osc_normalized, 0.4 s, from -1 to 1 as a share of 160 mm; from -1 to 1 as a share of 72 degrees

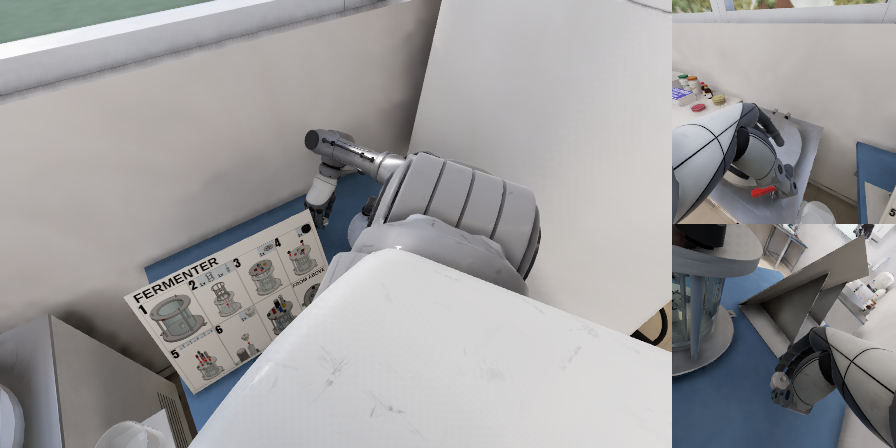R 390 -606 840, 0 -1 -100, 12 99 -1, 21, tips 15 31 133, 26 69 135, 6 68 135, -11 44 68. L 538 202 1123, 12 -56 -82, -98 -20 0, 18, tips 16 -27 122, 18 -75 123, 7 -47 80, -11 -43 71. Base. Head -64 52. Camera 87 -69 1612, 27 -55 -79, -90 -44 0

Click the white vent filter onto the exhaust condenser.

[-0.050, -0.001, 0.588, -0.002, 0.002, -0.028, 0.88, 0.000, 0.000, 0.000, 0.000, -0.011, -0.007, 0.002, -0.012, -0.003, 0.000, 0.009, -0.028, 0.000, -0.001, 0.000, 0.000, 0.000, 0.000, 0.66, 0.000, 0.000, 0.000, 0.000, 0.000, 0.000, 0.000, 0.000, 0.000, 0.000, 0.000, 0.000, 0.000, 0.000, 0.000, 0.000, 0.000]
